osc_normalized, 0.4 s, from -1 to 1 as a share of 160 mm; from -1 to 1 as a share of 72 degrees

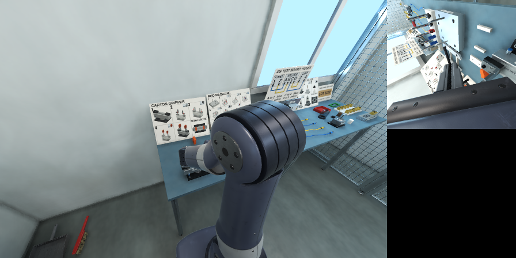R 439 -84 1048, 44 -74 -51, -24 44 -86, 4. Base. Camera 25 134 1550, 76 -17 -62, -22 -98 0

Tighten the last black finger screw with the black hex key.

[-0.023, 0.448, 0.236, 0.014, -0.030, 0.193, 0.99, 0.000, 0.000, 0.000]
